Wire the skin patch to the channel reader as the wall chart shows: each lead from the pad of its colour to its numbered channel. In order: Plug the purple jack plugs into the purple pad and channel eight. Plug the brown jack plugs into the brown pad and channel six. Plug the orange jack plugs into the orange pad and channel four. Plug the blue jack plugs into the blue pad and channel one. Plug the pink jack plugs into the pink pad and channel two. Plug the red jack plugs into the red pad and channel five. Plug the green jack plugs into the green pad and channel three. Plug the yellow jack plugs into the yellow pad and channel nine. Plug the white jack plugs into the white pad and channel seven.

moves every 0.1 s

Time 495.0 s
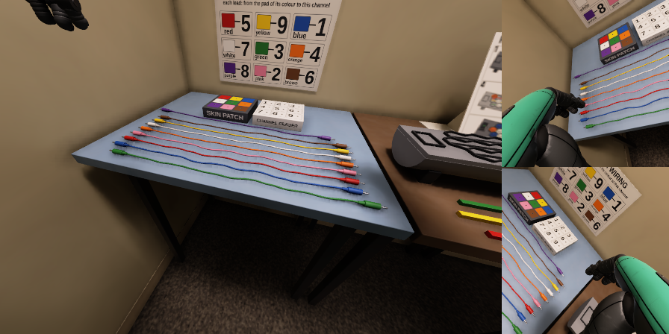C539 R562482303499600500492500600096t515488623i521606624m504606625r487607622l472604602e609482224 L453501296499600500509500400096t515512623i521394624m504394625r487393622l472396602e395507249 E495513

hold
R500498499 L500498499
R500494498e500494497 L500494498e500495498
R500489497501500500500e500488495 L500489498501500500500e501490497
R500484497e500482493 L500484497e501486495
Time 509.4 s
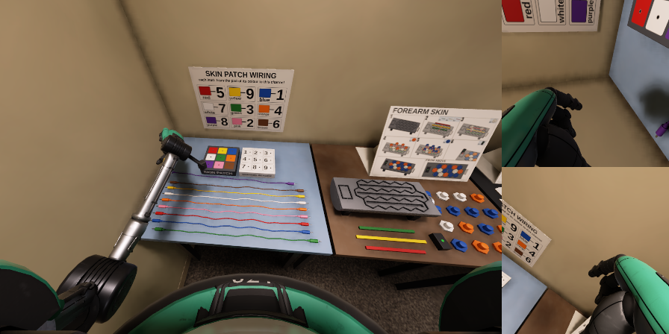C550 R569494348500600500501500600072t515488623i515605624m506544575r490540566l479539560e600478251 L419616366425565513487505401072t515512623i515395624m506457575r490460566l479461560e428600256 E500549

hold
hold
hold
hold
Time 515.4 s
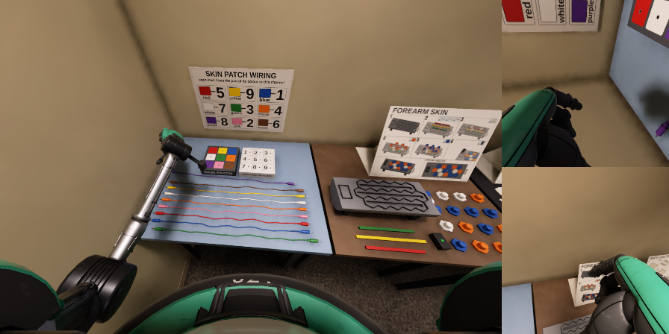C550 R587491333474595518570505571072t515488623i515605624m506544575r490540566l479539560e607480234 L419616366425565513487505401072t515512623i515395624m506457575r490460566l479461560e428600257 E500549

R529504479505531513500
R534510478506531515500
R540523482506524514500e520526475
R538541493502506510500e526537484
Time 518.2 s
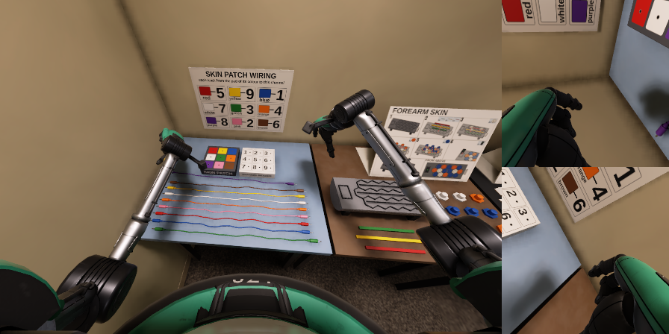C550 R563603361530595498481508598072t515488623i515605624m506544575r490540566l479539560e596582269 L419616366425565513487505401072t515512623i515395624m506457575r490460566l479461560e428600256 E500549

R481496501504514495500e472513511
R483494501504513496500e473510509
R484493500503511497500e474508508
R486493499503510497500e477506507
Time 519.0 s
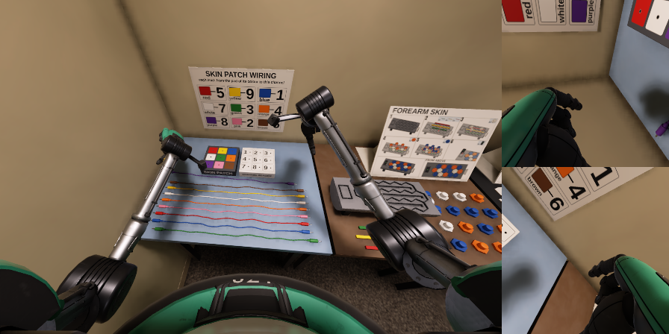C550 R552597360536593497511499599072t515488623i515605624m506544575r490540566l479539560e577588275 L419616366425565513487505401072t515512623i515395624m506457575r490460566l479461560e428600257 E500549

R495496498502504499500e492502502
R497497499
hold
hold
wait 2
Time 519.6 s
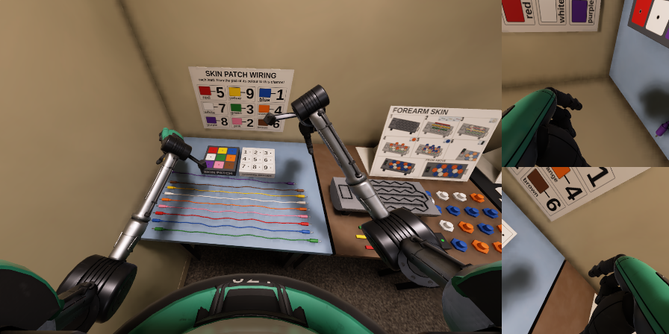C550 R551596360536593497513498599072t515488623i515605624m506544575r490540566l479539560e575589276 L419616366425565513487505401072t515512623i515395624m506457575r490460566l479461560e428600257 E500549

hold
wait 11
R496508496500501498500t500505502i500489502 L497504501t500495502i500511502
R491518493500501496500t500511502i500483502 L493509502t500489502i500517502
R488532491499500491500i500484501 L490518503i500516501
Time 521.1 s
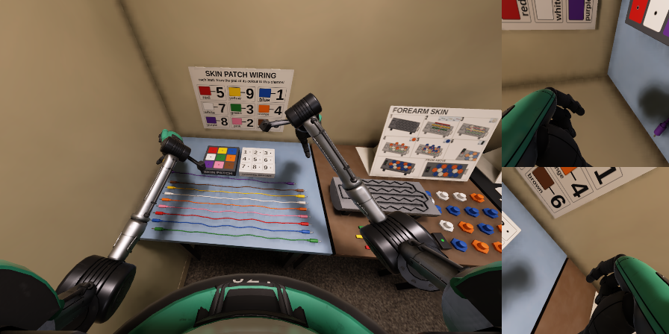C550 R548601358540592497514497599058t515495625i515592626m506544575r490540566l479539560e574590274 L417618366425565513487505401057t515505625i515408626m506457575r490460566l479461560e428600256 E500549

R487544491499500485500t500512500i500489500 L489525504t500488500i500511500
R487554491498500481500t500509500i500489500 L489533504t500491500i500511500
R488560492498500479500t500509499i500489500 L490536504t500491499i500512500
R490561493499500479500t500510500i500489500 L492536503t500490500i500511500
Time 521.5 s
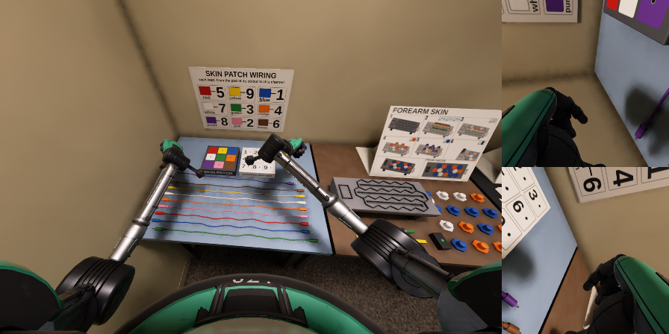C550 R544624355564577494513496599039t515507625i515578626m506544575r490540566l479539560e570593271 L413632368425564513487505401038t515493625i515423626m506457575r490460566l479461560e428600256 E500549

R491558494499500481500t500510500i500488500 L494534502t500490500i500512500
R494549495499500486500t500511500i500487500 L497529501t500489500i500513500
R497540497499499492500t500509500i500494500 L498523501t500491500i500506500
R499528498500499497500t500510500i500494500 L499516500500500500500t500490500i500505500
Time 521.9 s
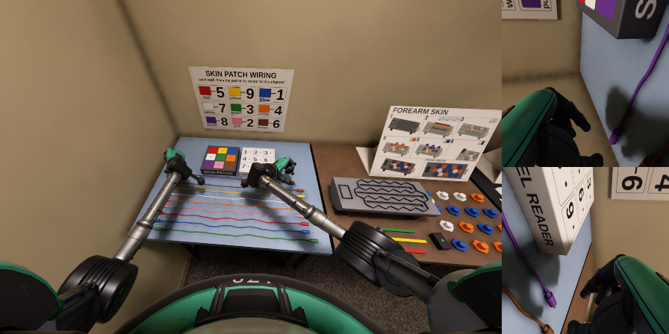C550 R543643353577564494512495599020t515520625i515566626m506544574r490540566l479539560e561595271 L411644369425565513487505401020t515480625i515434626m506457574r490460566l479461560e429600256 E500549

R500519499t500511500 L500511500t500489500
R500509500t500503499i501494499 L501505500t500497499i501506499
Rt501514496i503484495m500500498r500500498l500501498 Lt501486496i503517495m500500498r500499498l500500498
Rt500504500i500501500m500500499r500500501l500501500 Lt500496500i499500500m500499500r500499500l500500499
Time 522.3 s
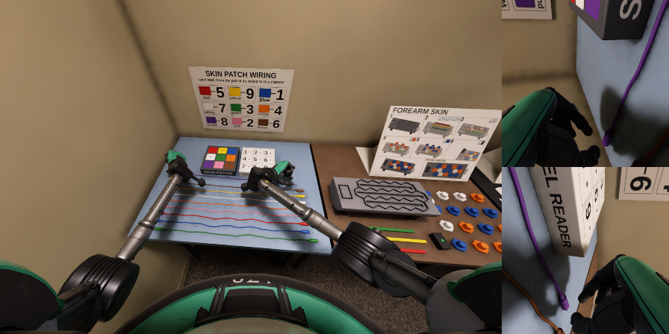C550 R542646353577564494512495599003t516532623i517554623m506544573r490540565l479539559e559595271 L411646369425565513487505401002t516468623i517446623m506457574r490460565l479461559e429600257 E500549

Rt500507499i500496499r500500499l500500499 Lt500492498i500504498m500500499r500500499
Rt499495502i498509502m500500501r500500501l500500501 Lt499504502i498491502m500500501r500500501l500500501
Rt499498501 Lt499503501
Lr500500501
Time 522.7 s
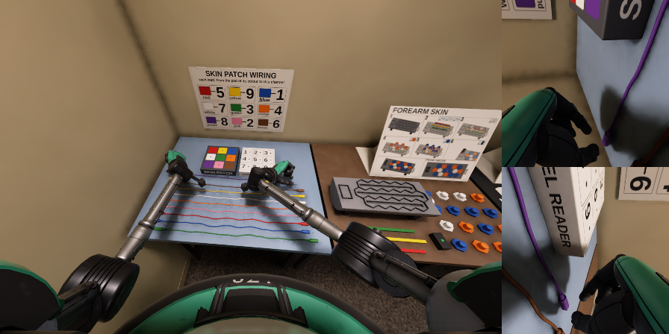C550 R542646353577564494512495599008t515530624i515562625m506544574r490540566l478539560e559595271 L411646369425565513487505401007t515469624i515439625m506456574r490460566l478461560e429600257 E500549

hold
hold
R498505500 L499505499500499500500
R497510500500499501500 L499510498
R497513500 L500513498
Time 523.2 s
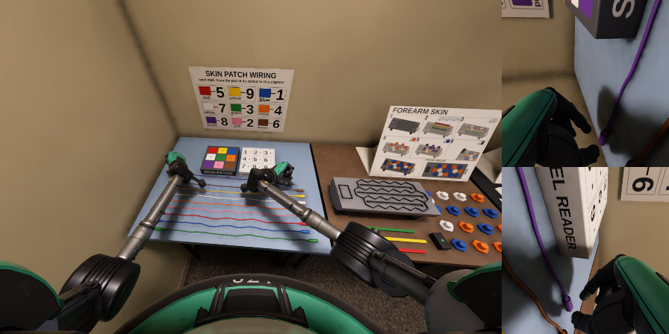C550 R542648353576564495511495599008t515531625i515563625m506544574r490540566l478539560e558595271 L411648368425565512488505401008t515470624i515438625m506456574r490460566l478461560e430600257 E500549

R499513500 L500513499
R500509500 L500510500
R500506500 L500506500
L500503500
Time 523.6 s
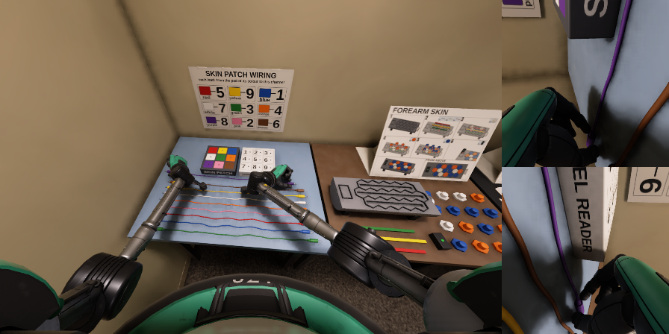C550 R541652353576565495511495599008t513531624i515563625m506544574r490540566l478539560e557595271 L411652368425564512488505401008t514470624i515438625m506456574r490460566l478461560e431600258 E500549

Lt501500500
Rt503499500 Lt502500500
Lt503500500
Rt503504500i500498500 Lt502497500i500502500
Rt502505500i500496500 Lt502496500i500504500
Li501505500
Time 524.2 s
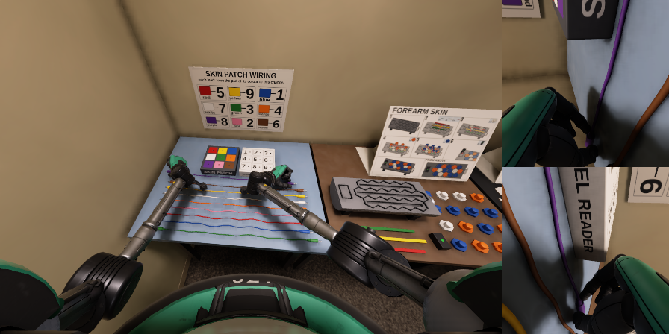C550 R541652353576565495511495599006t513532624i515561625m506544574r490540566l478539560e557595271 L411652368425564512488505401006t513469624i515439626m506456574r490460566l478461560e431600258 E500549

Rt502505500i501495500 Lt502495500i501505500
Rt502505500i501494500 Lt502496500i501506500
Ri501494500 Lt502496500i501507499
Rt502503499i501495498 Lt502498499i501505498
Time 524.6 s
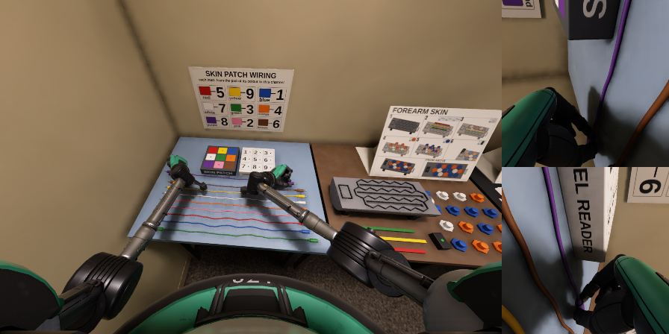C550 R541652354576565495511495599001t514536625i516559627m506544574r490540566l478539560e557595271 L411652368425564513488505401002t514465625i516442626m506456574r490460566l478461560e431600258 E500549

Rt502508497i501491496m500500498r500500498l501500498 Lt502493498i502509497m500500498r500500498l501500498
Rt502513496i502487495m500500497r500500497 Lt502488496i502513495m500500497r500500497
Rt502514495i502487495m500500497l501500497 Lt502487496m500500497l501500497
Rm500500497r500500497 Lt502487496i502514495m500500497r500500497
